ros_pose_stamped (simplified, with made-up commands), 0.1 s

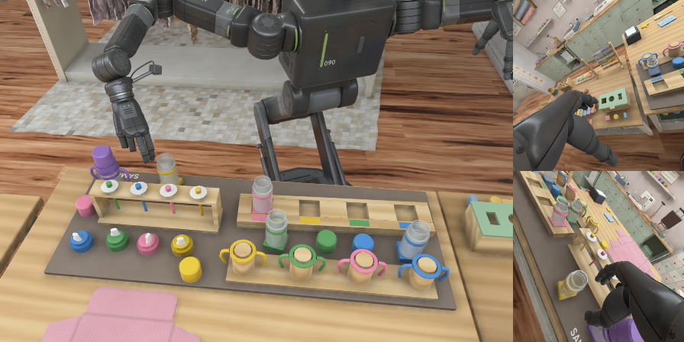R 195 -610 152, 0 -1 -100, 99 15 0, 60, tips 15 9 124, 23 84 125, 6 85 125, -10 40 66, -21 39 59. L 372 243 352, 0 0 -100, -100 0 0, 96, tips 15 12 123, 21 -106 124, 4 -106 125, -13 -107 122, -28 -104 102. Base. Camera 1028 -556 855, -67 20 -71, 30 95 -1
right_pose: {position: {x: 0.1951, y: -0.6104, z: 0.1517}, orientation: {x: 0.652, y: 0.759, z: -0.002, w: 0.002}}
right_gripper: {position: 0.0602}
right_thumb: {thumb_x: 0.0149, thumb_y: 0.0091, thumb_z: 0.1244}
right_index: {index_x: 0.0232, index_y: 0.0838, index_z: 0.1253}
right_middle: {middle_x: 0.0065, middle_y: 0.0848, middle_z: 0.1254}
right_ring: {ring_x: -0.0099, ring_y: 0.0403, ring_z: 0.0658}
right_little: {little_x: -0.0213, little_y: 0.0391, little_z: 0.0592}
left_pose: {position: {x: 0.3715, y: 0.2432, z: 0.3517}, orientation: {x: 0.707, y: -0.707, z: -0.001, w: 0.000}}
left_gripper: {position: 0.0960}
left_thumb: {thumb_x: 0.0151, thumb_y: 0.0120, thumb_z: 0.1231}
left_index: {index_x: 0.0211, index_y: -0.1057, index_z: 0.1242}
left_middle: {middle_x: 0.0040, middle_y: -0.1062, middle_z: 0.1253}
left_ring: {ring_x: -0.0125, ring_y: -0.1069, ring_z: 0.1215}
left_little: {little_x: -0.0281, little_y: -0.1044, little_z: 0.1022}
base: {forward: 0.0000, left: 0.0000, turn_left: 0.000}

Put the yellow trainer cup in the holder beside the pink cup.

right_pose: {position: {x: 0.2000, y: -0.5986, z: 0.1547}, orientation: {x: 0.652, y: 0.759, z: -0.002, w: 0.002}}
right_gripper: {position: 0.0600}
right_thumb: {thumb_x: 0.0149, thumb_y: 0.0092, thumb_z: 0.1245}
right_index: {index_x: 0.0232, index_y: 0.0833, index_z: 0.1254}
right_middle: {middle_x: 0.0065, middle_y: 0.0850, middle_z: 0.1254}
right_ring: {ring_x: -0.0100, ring_y: 0.0403, ring_z: 0.0655}
right_little: {little_x: -0.0206, little_y: 0.0394, little_z: 0.0592}
left_pose: {position: {x: 0.3715, y: 0.2433, z: 0.3517}, orientation: {x: 0.707, y: -0.707, z: -0.002, w: 0.001}}
